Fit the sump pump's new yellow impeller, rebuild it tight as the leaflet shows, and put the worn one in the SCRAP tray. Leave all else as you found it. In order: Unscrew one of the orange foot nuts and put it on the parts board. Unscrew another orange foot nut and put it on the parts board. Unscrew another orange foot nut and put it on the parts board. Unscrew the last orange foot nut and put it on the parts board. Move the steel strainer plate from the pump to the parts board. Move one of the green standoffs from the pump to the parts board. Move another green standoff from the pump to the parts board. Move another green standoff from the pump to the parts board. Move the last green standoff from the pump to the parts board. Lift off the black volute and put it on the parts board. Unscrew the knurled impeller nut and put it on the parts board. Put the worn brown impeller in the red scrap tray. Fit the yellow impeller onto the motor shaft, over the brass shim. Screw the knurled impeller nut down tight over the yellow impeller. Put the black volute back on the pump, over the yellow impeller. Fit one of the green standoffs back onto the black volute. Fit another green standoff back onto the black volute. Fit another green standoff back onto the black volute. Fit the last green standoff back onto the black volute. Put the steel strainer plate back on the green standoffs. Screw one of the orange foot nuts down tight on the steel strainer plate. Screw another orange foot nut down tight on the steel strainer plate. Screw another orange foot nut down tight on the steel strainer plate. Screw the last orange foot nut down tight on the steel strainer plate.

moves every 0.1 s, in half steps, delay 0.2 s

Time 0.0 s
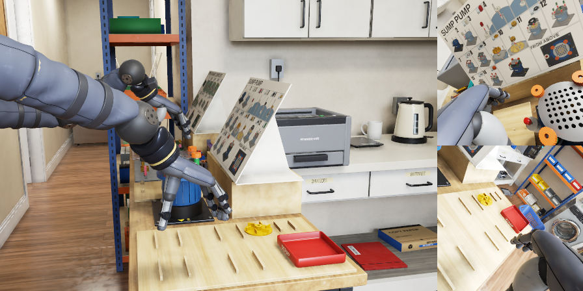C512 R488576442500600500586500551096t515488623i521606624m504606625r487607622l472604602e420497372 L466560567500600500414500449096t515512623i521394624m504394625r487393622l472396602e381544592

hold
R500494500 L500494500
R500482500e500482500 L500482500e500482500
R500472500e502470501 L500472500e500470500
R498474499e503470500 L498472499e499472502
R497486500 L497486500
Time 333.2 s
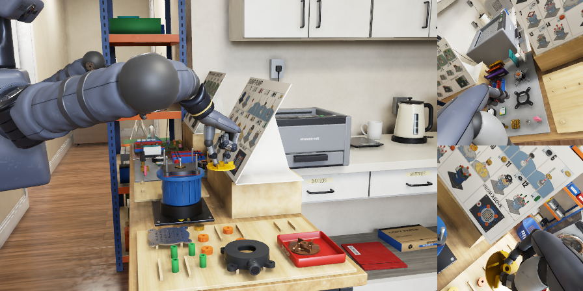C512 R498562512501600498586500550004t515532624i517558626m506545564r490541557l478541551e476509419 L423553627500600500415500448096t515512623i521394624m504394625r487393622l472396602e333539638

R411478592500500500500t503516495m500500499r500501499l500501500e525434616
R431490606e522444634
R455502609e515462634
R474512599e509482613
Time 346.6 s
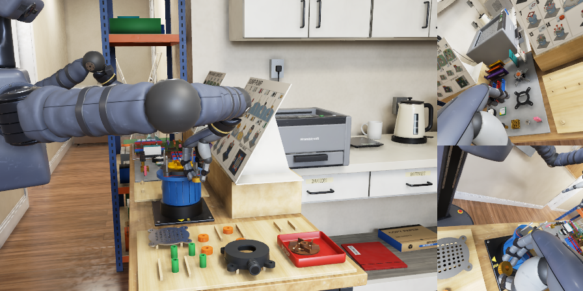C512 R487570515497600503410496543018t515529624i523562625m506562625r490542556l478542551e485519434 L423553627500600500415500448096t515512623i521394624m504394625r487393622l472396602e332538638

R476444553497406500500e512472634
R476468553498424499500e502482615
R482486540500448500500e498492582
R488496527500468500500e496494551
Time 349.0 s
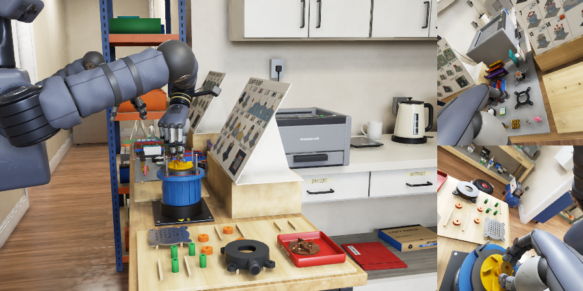C512 R475568545499600497477497403018t515529625i523562625m507562625r490543556l478542551e478504497 L423553627500600500415500448096t515512623i521394624m504394625r487393622l472396602e332538638

R500506500
R500504500
R500504500
hold
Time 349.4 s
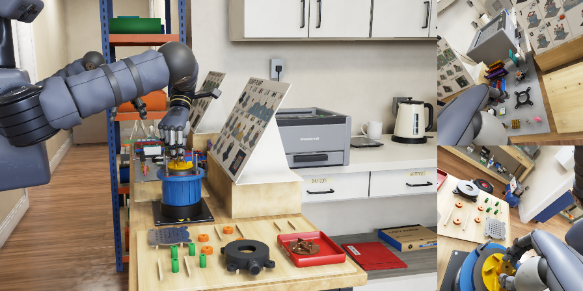C512 R475569545499600497477497403018t515529625i523562625m507562625r490543556l478542551e478504497 L423553627500600500415500448096t515512623i521394624m504394625r487393622l472396602e332538638

hold
R500504500500546500500e506506492
R500504500500592500500
R502504501502608501500e523512457
R502504501502610501500e525504443
R500504500502610501500
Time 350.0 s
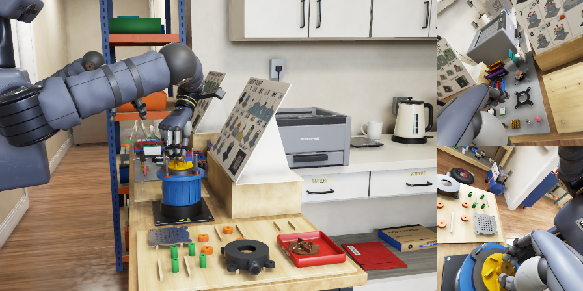C512 R475569545498600497438497422018t516529625i524562625m507561625r490543556l478542551e481506492 L423553627500600500415500448096t515512623i521394624m504394625r487393622l472396602e332538638

R500504500502610501500e536526405
R500504500500610503500e535544391
R501504498502610501500
R501504498502612501500
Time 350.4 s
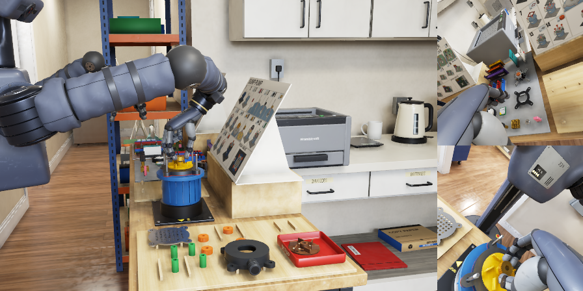C512 R475569546498600500400498492018t516528625i524562625m507561625r490543556l478542551e487511473 L423553627500600500415500448096t515512623i521394624m504394625r487393622l472396602e332538638

R500504500502610501500
R500504500502608501500e485464409
R501504498502606501500
R498504499502592501500e469428456
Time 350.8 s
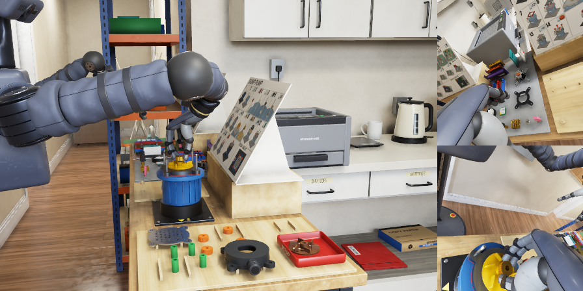C512 R475569546499600502434497575018t515528625i524562625m507561625r490543556l478542551e487507452 L423553627500600500415500448096t515512623i521394624m504394625r487393622l472396602e332538638

R498504499502578501500
R497504500502572501500e442380525
R497504500502558501500
R500504497500542500500e444412544
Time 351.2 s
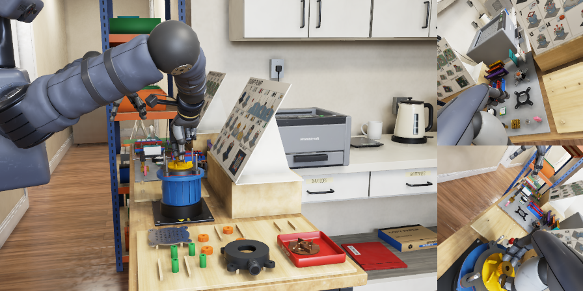C512 R475569546500600504484496599018t515528625i523561625m507561625r490543556l478542551e478487449 L423553627500600500415500448096t515512623i521394624m504394625r487393622l472396602e332538638

R500504497498532499500e468456528
R500504497500530500500e484478515
R500504497500530500500e495492509
R498504499499530502500
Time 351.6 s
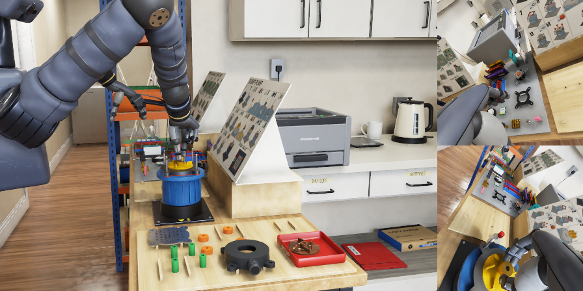C512 R475569546501600504515496599018t514528624i523561625m507562625r490543556l478542551e470475455 L423553627500600500415500448096t515512623i521394624m504394625r487393622l472396602e332538638

R498504499499530502500e521526491
R498506499500544500500t504513497i500495499m499493497e535546490
R498504499500570500500e535548511
R498504499500588500500
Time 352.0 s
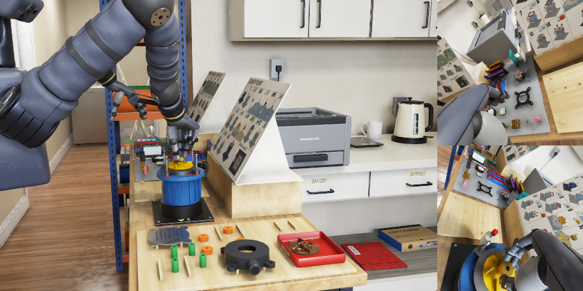C512 R475569546502600503538496592018t514528624i523561625m507562625r490543556l478542551e474480454 L423553627500600500415500448096t515512623i521394624m504394625r487393622l472396602e332538638

R499504502500600500500e492490590
R497504503500608500500
R499504502500610500500e469482618
R499504502500610500500e474500611
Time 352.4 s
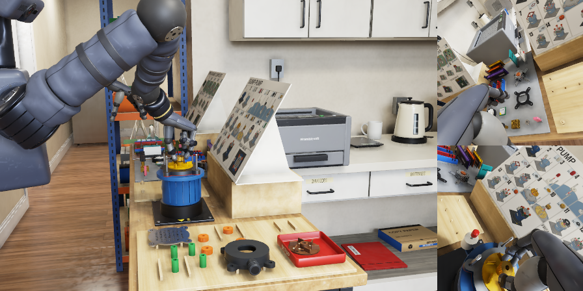C512 R475569545504600502592496539018t515529625i524562625m506562625r490543556l478542551e474480469 L423553627500600500415500448096t515512623i521394624m504394625r487393622l472396602e333538638

R499504502498610499500e503544592
R499504502498610499500e512560578
R499504502499610502500
R499504502499606502500e484524562
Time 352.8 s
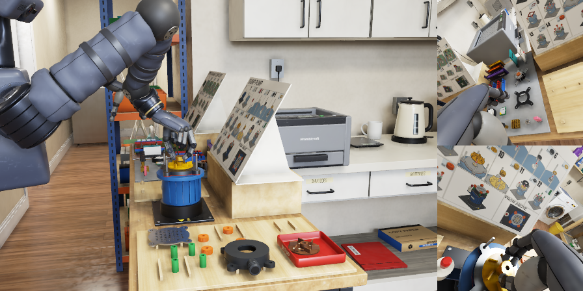C512 R475569545504600499595496468018t515529624i525562625m506562625r490543556l478542551e473486489 L423553627500600500415500448096t515512623i521394624m504394625r487393622l472396602e332538638

R499504502500592500500
R499504502500576500500
R500504500499566502500t502511497i498493498e480498530
R500504500500542500500e470480527
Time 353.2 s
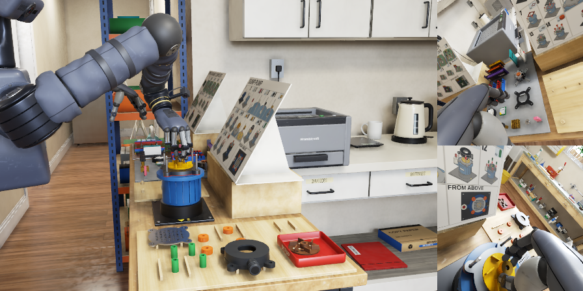C512 R475569546503600497549496413018t516530624i525562626m506562625r490543556l478542551e471491499 L423553627500600500415500448096t515512623i521394624m504394625r487393622l472396602e332538638

R499504502500516500500
R499504502500504500500
hold
hold
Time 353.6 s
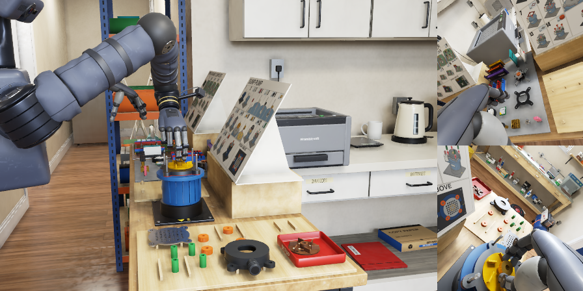C512 R475569545502600496525496403018t517529624i524562626m506562625r490543556l478542551e467488502 L423553627500600500415500448096t515512623i521394624m504394625r487393622l472396602e332538638

R499502502500498500500t500509498i499494498m500495498
R500504500500492500500t500503499i500498499m500498499
R500504500500474500500t500499500i500501500m500501500
R500504500499454502500t500498500i500502500m500502500
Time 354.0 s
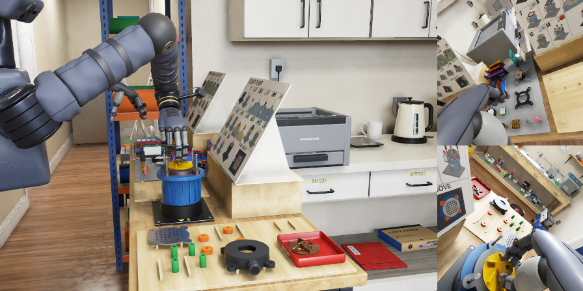C512 R475569545502600496526496404018t516529624i524562626m506562625r490543556l478542551e467488502 L423553627500600500415500448096t515512623i521394624m504394625r487393622l472396602e332538638

R500502500499424502500t500497500i500503500m500503500e495474478
R500500500500400500500t500496500i500504500m500504500e511476457
R498498499500390500500t499496500i500505500m500505500r500500503l500499501e541504433
R498500499500388500500t499499500r500498506l501498505e550514419
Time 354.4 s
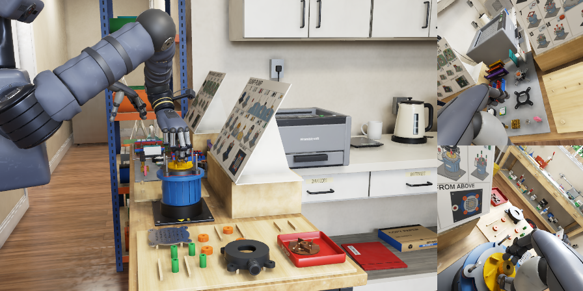C512 R475570546503600497566495425024t517526624i524565626m506565625r490543556l478542551e468484496 L423553627500600500415500448096t515512623i521394624m504394625r487393622l472396602e332538638

R501500498500388500500t499500500r500499504l500499504
R501498498500388500500r500497504l501499506
R498498499500388500500m501500501r500498504e528506387
R500500497500390500500l501499504
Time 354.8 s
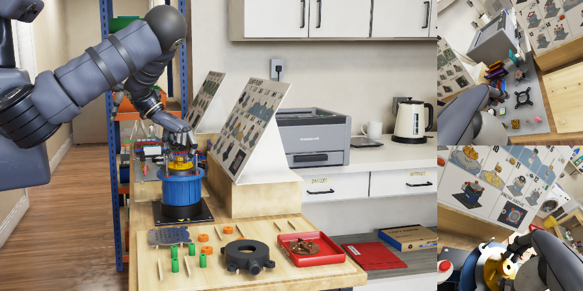C512 R475570546504600499600496501031t516524624i524570626m506569625r490542561l478540555e477486477 L423553627500600500415500448096t515512623i521394624m504394625r487393622l472396602e332538638

R501500498502394501500e519526385
R503502497502400501500r500501501l500500501
R503500500503416500500
R503500500502432501500e499510455
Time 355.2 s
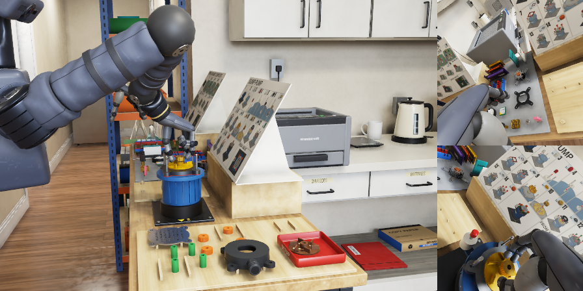C512 R474570546503600502567496574031t516524625i524570626m507569626r490540565l479539559e480491453 L423553627500600500415500448096t515512623i521394624m504394625r487393622l472396602e332538638

R503500500499442502500
R504498501500446500500e502516479
R504498501502444501500e518554476
R503500500502442501500e528582476
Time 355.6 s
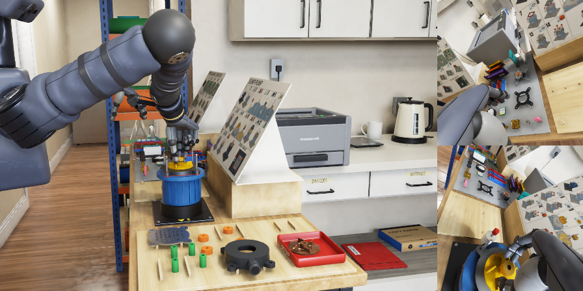C512 R474570545502600503521497598031t515524625i524570626m507569626r490540566l479539560e480494445 L423553627500600500415500448096t515512623i521394624m504394625r487393622l472396602e332538638

R501500498500442500500e529592488
R500500500500440500500e526592501
R502500501500428500500e524598521
R502502501498412499500e521588547
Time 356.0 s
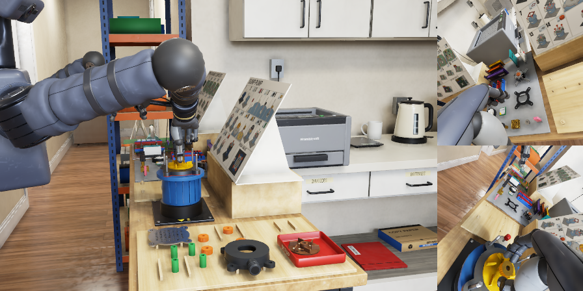C512 R475569545499600504478496598031t515524624i524570626m507569626r490540566l479539560e486512443 L423553627500600500415500448096t515512623i521394624m504394625r487393622l472396602e332538638

R501502498498400499500
R502500501500392500500
R499498504500388500500
R497500503498386499500e495498614
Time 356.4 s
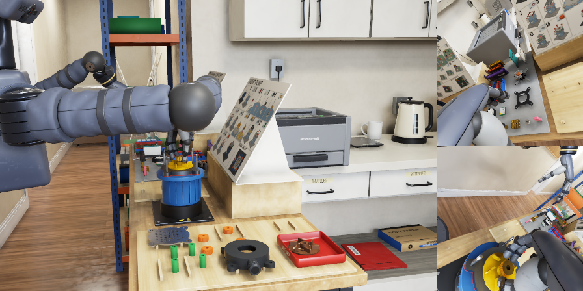C512 R475569545497600502415496553031t515524625i524570626m507569626r490540566l479539560e490527457 L423553627500600500415500448096t515512623i521394624m504394625r487393622l472396602e333538638

R499500502498386499500e487482612
R499500502498388499500e479478608
R499500502498386496500e471454599
R500498503498386496500e462418588
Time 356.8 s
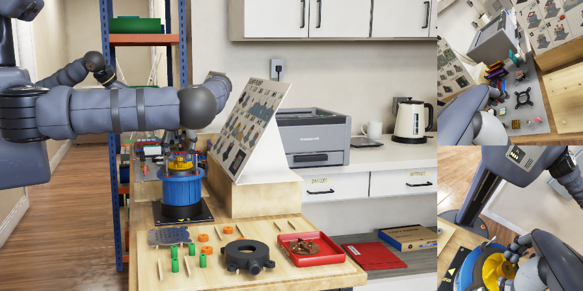C512 R475569545495600500402495481031t515524625i524570626m507569626r490540566l479539560e488525480 L423553627500600500415500448096t515512623i521394624m504394625r487393622l472396602e332538638

R502496501498388496500e459416573
R501498498500388494500e461428556
R501498498498412496500e472452534
R503498500498458496500
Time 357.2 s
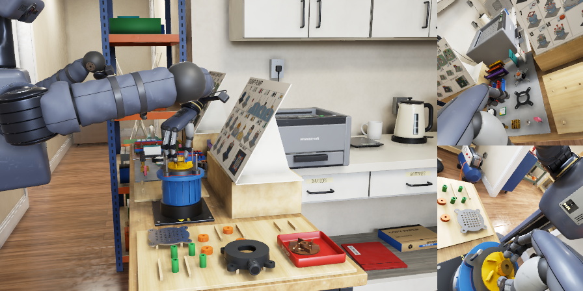C512 R474569546497600497450496414031t515524625i524570626m507569626r490540566l479539560e481510495 L423553627500600500415500448096t515512623i521394624m504394625r487393622l472396602e332538638

hold
hold
R501500498500500500500
hold
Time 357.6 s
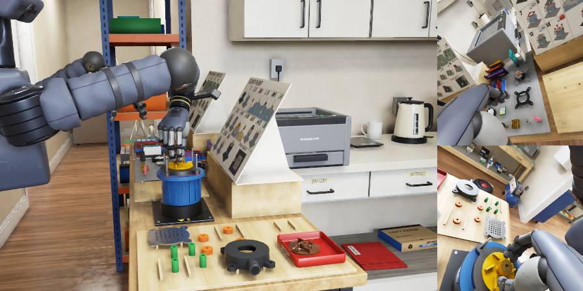C512 R475569546499600496477496403031t515524625i524570626m507569626r490540566l479539560e479508497 L423553627500600500415500448096t515512623i521394624m504394625r487393622l472396602e332538638

hold
Rt500505500i500494500m500494500
R500500500500502500500
R500498500500504500500t499505500i499494500m500494500
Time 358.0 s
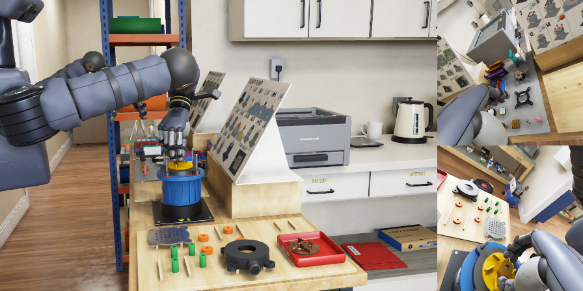C512 R475569546499600496477496403025t516526625i524567626m507566626r490540566l479539560e479508497 L423553627500600500415500448096t515512623i521394624m504394625r487393622l472396602e332538638

R500498500500508500500t499505500i499494500m500494500
R500500500500524500500t500501499i500498499m500498499e501498496
R500500500500546500500t501506498i500497499m499497498l500500499
R500500500501576498500t502511497i499496498m499495497r500500497l501500497
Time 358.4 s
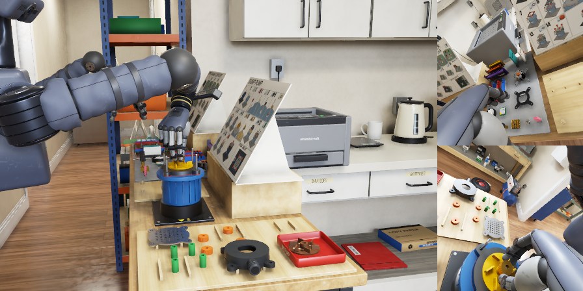C512 R475569545499600496468496405020t515528625i524563626m507563626r490540566l479539560e479508497 L423553627500600500415500448096t515512623i521394624m504394625r487393622l472396602e332538638

R500500500501600498500t502513496i499494498m499494497e523510454
R501500498502610501500t501512497r500500497l501501497e525498437
R501500498502612501500i499493498r500500497l501500497
R500498497502614501500l500500498
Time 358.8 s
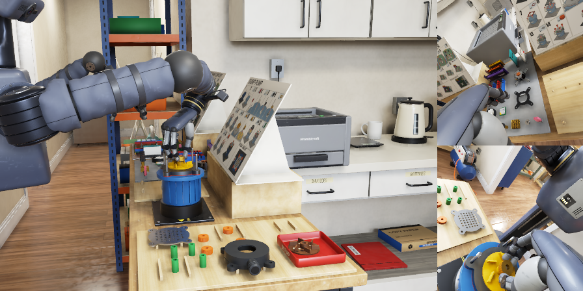C512 R475569546497600498415497448018t515530624i524563625m506562625r490540563l479539557e483509488 L423553627500600500415500448096t515512623i521394624m504394625r487393622l472396602e332538638

R500500497502614501500r500500497l500500498e529526386
R500500497502612501500
R498498499503612500500t502512497r500501497l500501498
R498498499501612498500e490468397
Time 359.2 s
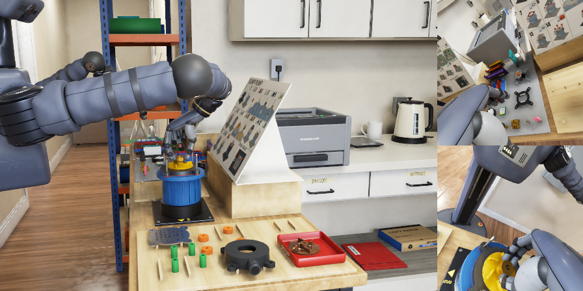C512 R475569546497600501405497531018t514529624i524562625m506562625r490540559l479540554e488512465 L423553627500600500415500448096t515512623i521394624m504394625r487393622l472396602e332538638

R498500499501608498500
R497500500503594500500r500501499l500501499e474440441
R497498500503580500500
R497500500500572500500
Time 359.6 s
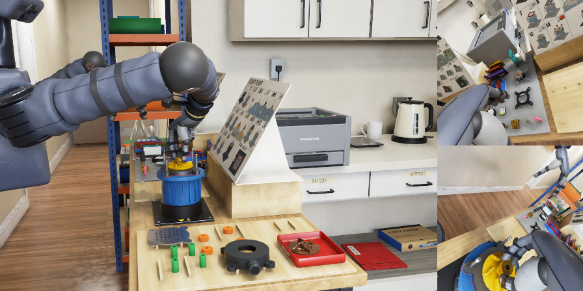C512 R475570546499600503456497590018t514529624i524562625m506562625r490541557l478541552e485503447 L423553627500600500415500448096t515512623i521394624m504394625r487393622l472396602e332538638

R497500500501556498500t503512497m500495499r499501499l500501499e455404519
R497498500501538498500
R497500500498530499500
R500500500498528499500e457434542
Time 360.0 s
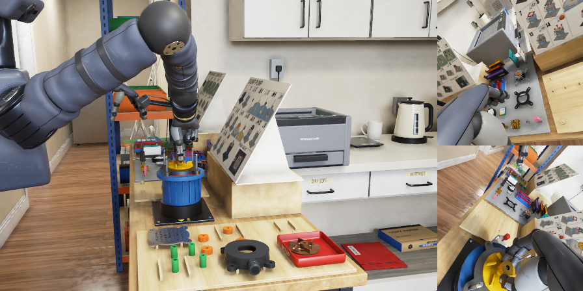C512 R475569545500600504498496600018t514529624i524562625m506562625r490542556l478542551e476484449 L423553627500600500415500448096t515512623i521394624m504394625r487393622l472396602e333538638

R497500500498528499500e472460526
R497500500498528499500e486482514
R498500499498528499500e497498503
R497500500498536499500e518522491
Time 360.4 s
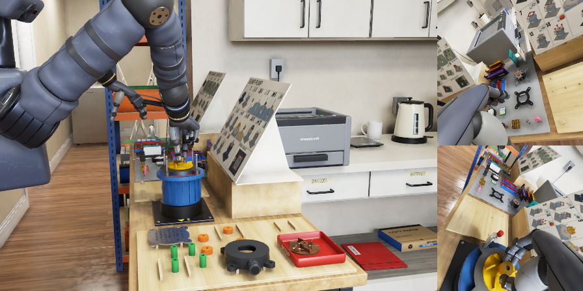C512 R475569545500600504520496598018t514529624i524562625m506562626r490542556l478542551e470475455 L423553627500600500415500448096t515512623i521394624m504394625r487393622l472396602e332538638

R497502500498556499500t505513497e542552488
R497500500501574498500e537546513
R499500502501590498500
R497500503500602497500e485482598
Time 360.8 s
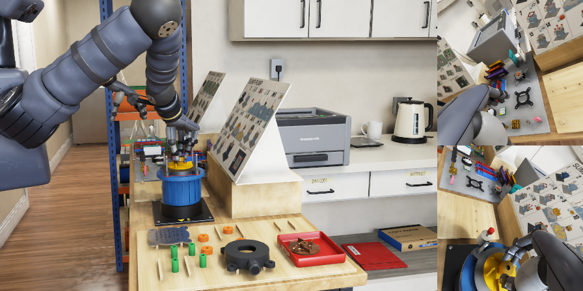C512 R475569545501600503557496582018t515530624i524563625m506563626r490542556l478542551e476483455 L423553627500600500415500448096t515512623i521394624m504394625r487393622l472396602e332538638

R497500503498610499500
R499500504498614499500e465482622
R499500504498614499500e482514611
R500500503497612497500e507552590
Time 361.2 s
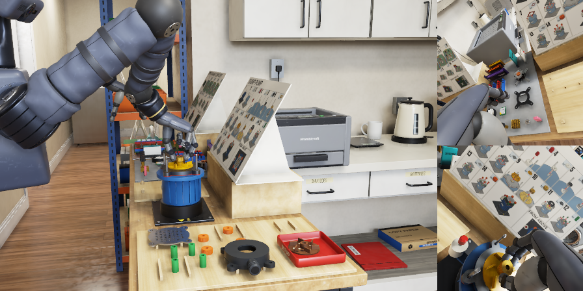C512 R475569545504600501600496504018t515530624i524563625m506562626r490542556l478542551e472479476 L423553627500600500415500448096t515512623i521394624m504394625r487393622l472396602e332538638

R500500503497612500500
R500500503497614500500e488532573
R500500503498604499500e484520560
R500500503498584499500
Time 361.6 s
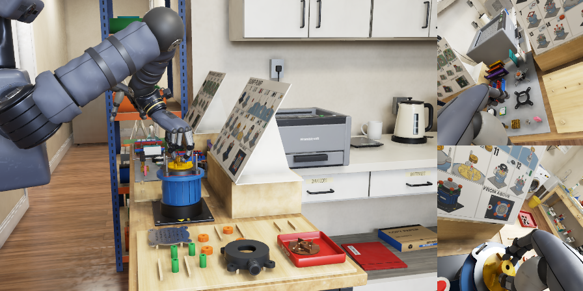C512 R475570545503600498576497435018t515530624i524563625m506562626r490542556l478542551e471488494 L423553627500600500415500448096t515512623i521394624m504394625r487393622l472396602e333538638

R502500501499572502500t502511496i498493498m500494497
R500500500499560502500e478494526
R500500500497534500500e472478521
hold
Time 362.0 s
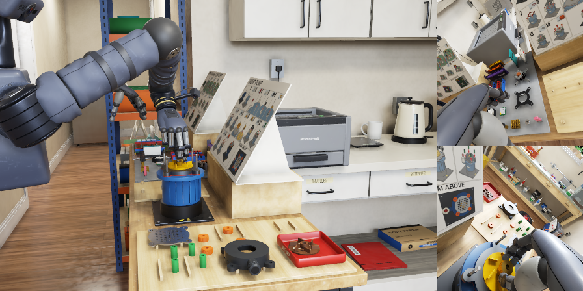C512 R475570545501600497529496404018t515529624i524563625m506562625r490542556l478542551e469490501 L423553627500600500415500448096t515512623i521394624m504394625r487393622l472396602e332538638

R500498500500500500500
hold
Rt501508499i499495499m500497499
R500498500500498500500t500502500i500499500m500499500
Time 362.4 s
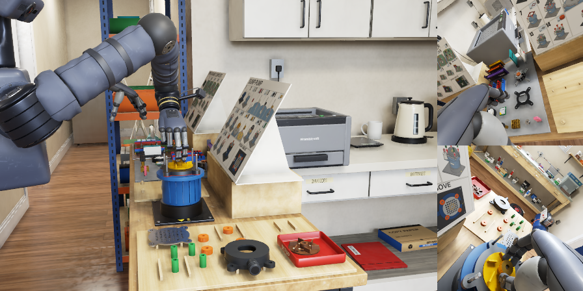C512 R475570545502600496525496403018t516529624i524563625m506562625r490542556l478542551e467488502 L423553627500600500415500448096t515512623i521394624m504394625r487393622l472396602e332538638

R500500500500490500500t500499500i500501500m500501500
R500500500500470500500t500498500i500502500m500502500
R500500500500446500500t500497500i500503500m500504500
R500500500500418500500t500497500i500504500e496472473
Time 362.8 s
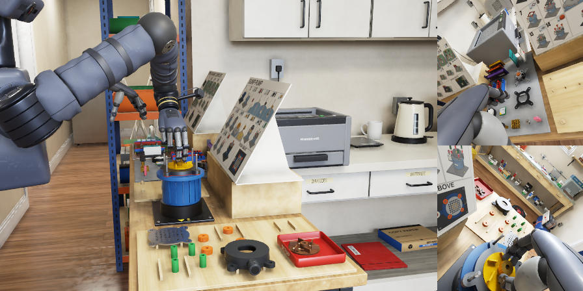C512 R475570546502600496535496407022t516528624i524565626m506564625r490542556l478542551e467487501 L423553627500600500415500448096t515512623i521394624m504394625r487393622l472396602e332538638

R498500499499398502500m500503500e516484453
R497498497499390502500i500502500m500503500r500500503l501498502e545512431
R500500497500388500500i500501500r500499504l500499503
R504500498501388498500r501497504l501498505
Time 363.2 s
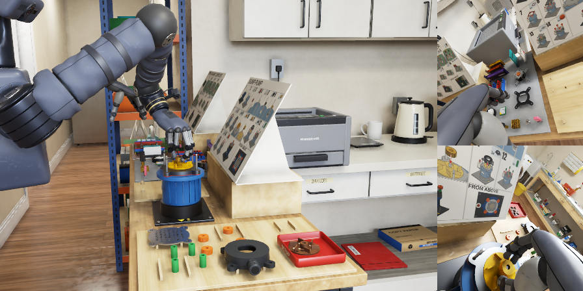C512 R474569546503600498588496453028t516525624i524569626m506568625r490542557l478542551e471485491 L423553627500600500415500448096t515512623i521394624m504394625r487393622l472396602e332538638

R500498500501388498500r500499505l500499504
R498500499500388500500r500499505e529514386
R500500497500390500500r500501503l500500502
R503500497502396501500r500500502e518528386
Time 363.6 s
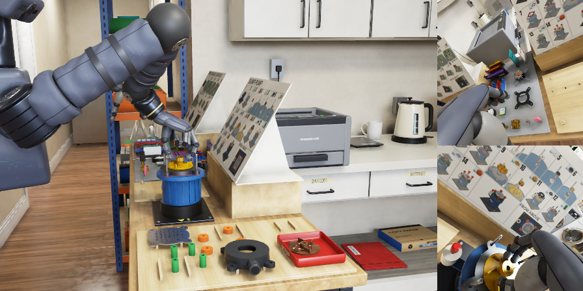C512 R474570546504600501589496546030t516525624i524569626m506569626r490540564l478540557e478487469 L423553627500600500415500448096t515512623i521394624m504394625r487393622l472396602e332538638

R503502497502402501500t499499500r500500502l501500502
R503500500500418500500
R503500500500436500500e498510459
R503500500502444501500l500499501
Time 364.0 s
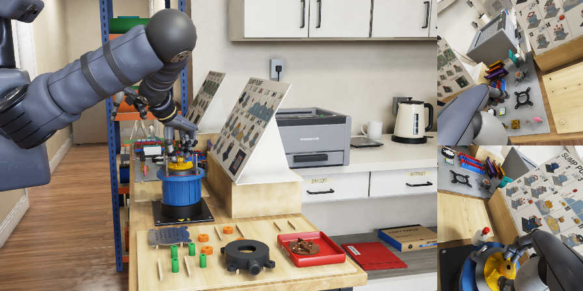C512 R475570545503600503539496592030t515524624i524569626m506569626r490540566l479540559e481492449 L423553627500600500415500448096t515512623i521394624m504394625r487393622l472396602e332538638

R502500501502444501500e508524478
R503498503502444501500e521556478
R504500501500444500500e528584479
R503502500500442500500e527592489
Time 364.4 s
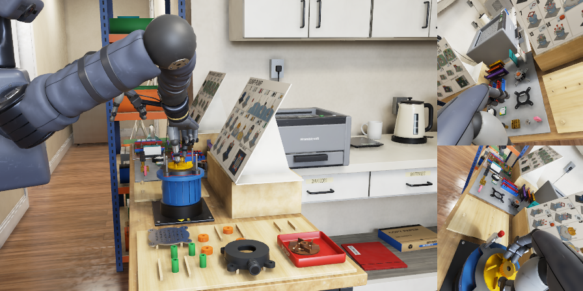C512 R474569546501600504503496600030t515524624i524569626m506569626r490540566l478539560e482498444 L423553627500600500415500448096t515512623i521394624m504394625r487393622l472396602e332538638

R501500498500438500500e524594502
R500500500500424500500e523600525
R501502498498410499500e520584551
R502502501500398500500
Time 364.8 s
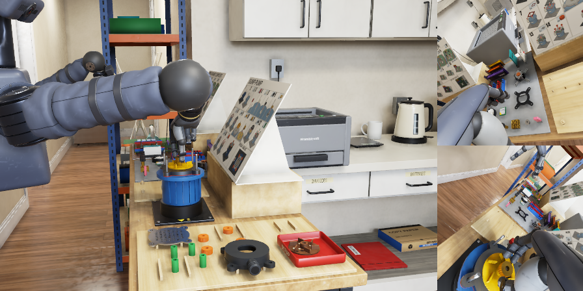C512 R475569545498600503448496585030t515524624i524569626m506569626r490540566l478539560e488519445 L423553627500600500415500448096t515512623i521394624m504394625r487393622l472396602e332538638

R500500503500390500500
R497500503498388499500e502510609
R499500502498386499500e492488614
R499500502498386499500
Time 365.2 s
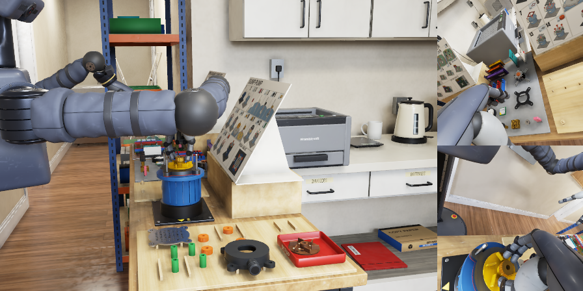C512 R475570545496600501402496520030t515524624i524569626m506569626r490540566l478539560e490528464 L423553627500600500415500448096t515512623i521394624m504394625r487393622l472396602e332537638

R500498503498386496500e478480607
R500498503498386496500e470442598
R499498502498386496500e462412585
R500498500498388496500e459418570
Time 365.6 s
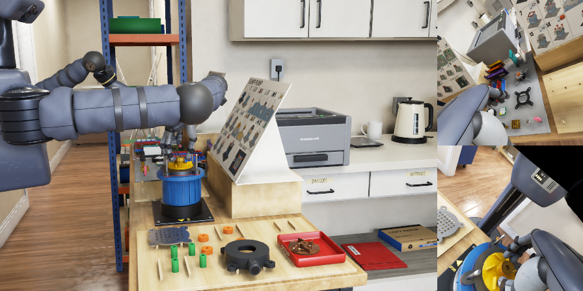C512 R475570546496600499415496447030t515524624i524569626m506569626r490540566l478539560e486522486 L423553627500600500415500448096t515512623i521394624m504394625r487393622l472396602e333538638

R503498500498390496500e462432551
R503498500498420496500e474456531
R503498500500466497500
hold
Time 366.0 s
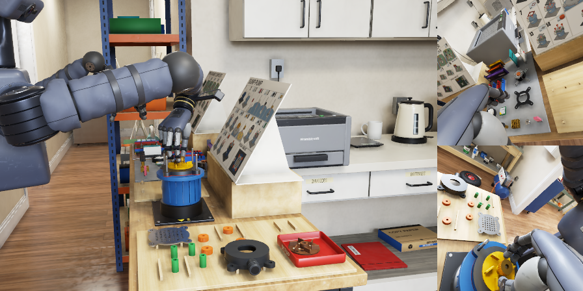C512 R474570546499600496474496403030t515524624i524569626m506569626r490540566l478539560e479508497 L423553627500600500415500448096t515512623i521394624m504394625r487393622l472396602e332538638

hold
R501498498498502499500t500501500i500497500m501498500
Rt500505500i500494500m501495500
R500500500500504500500i500494500m500495500
